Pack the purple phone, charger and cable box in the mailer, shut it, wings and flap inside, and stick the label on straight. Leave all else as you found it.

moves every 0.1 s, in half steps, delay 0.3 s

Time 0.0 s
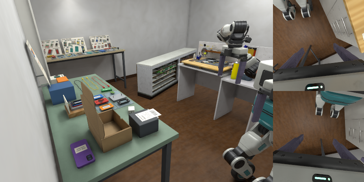C523 R625575461500600500519500402128e648521532 L615590363500600500519500402128e683535335

hold
R500496500 L500496500
R500486500e500486500 L500486500e500486500
R500472500e500470500 L500472500e500470500
R500460500e500460500 L500458500e500460500
R500450500e501458498 L500450500e499456502
R500450500e501458498 L500452500e499456502
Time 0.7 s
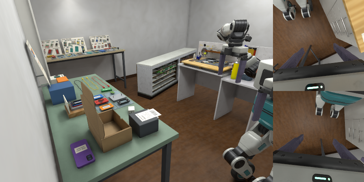C523 R625573461500600500519500402128e648520532 L615587363500600500519500402128e683534335

R500456500e500458500 L500456500e499458502
R500460500e500458500 L500458500e500460500
R500460500e500458500 L500460500e500460500
R500460500e500460500 L500462500e500460500
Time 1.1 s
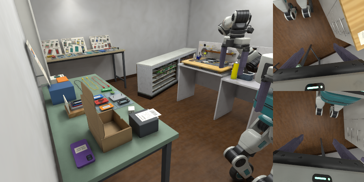C523 R625562461500600500519500402128e648511531 L615577363500600500519500402128e683525335

R500462500e500460500 L500464500e500460500
R500462500e500460500 L500462500e500460500
R500460500e500460500 L500458500e500460500
R500460500e500460500 L500458500e500460500
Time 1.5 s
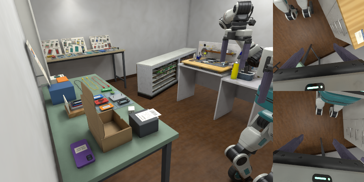C523 R625553461500600500519500402128e648502531 L615568363500600500519500402128e683516335

R500464500e499460502 L500464500e501462498
R500474500e497462503 L500474500e501464496
R500486500e497478503 L500488500
hold
